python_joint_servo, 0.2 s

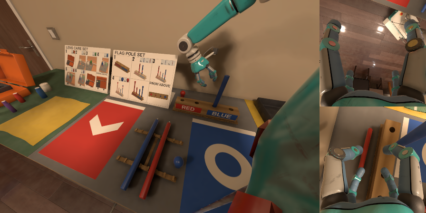R joints 66 66 -105 66 93 -87 -76, 355 -591 988, -55 -34 -77, -8 93 -36, 51, tips 0 -32 123, 32 0 123, 0 33 123, -32 0 123. L joints 88 55 -62 89 -81 103 -35, 490 224 1272, 0 0 -100, 0 -100 0, 126, tips 0 73 123, 73 0 123, 0 -73 123, -73 0 123. Torso joints 628. Base. Head -42 39. Camera 140 -57 1234, 58 -52 -63, -67 -74 0
right.servo_j([1.157, 1.158, -1.825, 1.146, 1.630, -1.526, -1.323])
right.gripper.move(0.051)
right.move_thumb(0.000, -0.032, 0.123)
right.move_index(0.032, 0.000, 0.123)
right.move_middle(0.000, 0.033, 0.123)
right.move_ring(-0.032, 0.000, 0.123)
left.servo_j([1.534, 0.952, -1.085, 1.561, -1.418, 1.792, -0.610])
left.gripper.move(0.126)
left.move_thumb(0.000, 0.073, 0.123)
left.move_index(0.073, 0.000, 0.123)
left.move_middle(0.000, -0.073, 0.123)
left.move_ring(-0.073, 0.000, 0.123)
torso.move(0.628)
base.move(0.000, 0.000, 0.000)
head.move(-0.733, 0.681)

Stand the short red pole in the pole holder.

right.servo_j([1.046, 1.279, -1.714, 1.110, 1.770, -1.339, -1.411])
right.move_middle(0.000, 0.032, 0.123)
left.servo_j([1.534, 0.952, -1.085, 1.563, -1.417, 1.792, -0.609])
